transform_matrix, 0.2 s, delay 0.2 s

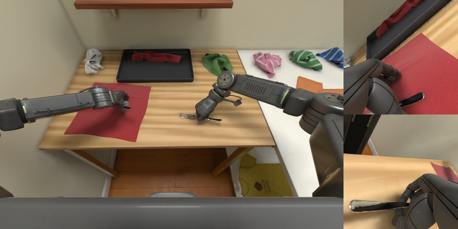R 468 -142 860, 0 0 -100, -54 84 0, 0, tips 15 33 90, 17 42 91, 6 38 54, -8 35 48, -18 35 44. L 547 226 862, 2 -7 -100, -100 -1 -2, 81, tips 13 9 103, 18 -88 104, 4 -87 105, -10 -89 102, -23 -86 87. Base. Head 0 57. Camera 124 0 1437, 54 0 -84, 0 -100 0
right matrix: -0.842 -0.539 0.000 0.468 -0.539 0.842 -0.001 -0.142 0.000 -0.001 -1.000 0.860; gripper: 0.000; thumb: 0.015 0.033 0.090; index: 0.017 0.042 0.091; middle: 0.006 0.038 0.054; ring: -0.008 0.035 0.048; little: -0.018 0.035 0.044
left matrix: 0.006 -1.000 0.021 0.547 -0.998 -0.007 -0.070 0.226 0.070 -0.021 -0.997 0.862; gripper: 0.081; thumb: 0.013 0.009 0.103; index: 0.018 -0.088 0.104; middle: 0.004 -0.087 0.105; ring: -0.010 -0.089 0.102; little: -0.023 -0.086 0.087
base: 0.000 0.000 0.000
head: -0.001 0.999

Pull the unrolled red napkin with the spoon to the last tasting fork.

right matrix: -0.843 -0.539 0.000 0.468 -0.539 0.843 -0.001 -0.142 0.000 0.000 -1.000 0.860; thumb: 0.016 0.037 0.089; index: 0.017 0.038 0.089; middle: 0.006 0.038 0.055; ring: -0.008 0.035 0.049
left matrix: 0.004 -1.000 0.021 0.548 -0.997 -0.006 -0.071 0.168 0.071 -0.020 -0.997 0.861; index: 0.018 -0.089 0.104; middle: 0.004 -0.088 0.105; little: -0.023 -0.088 0.086
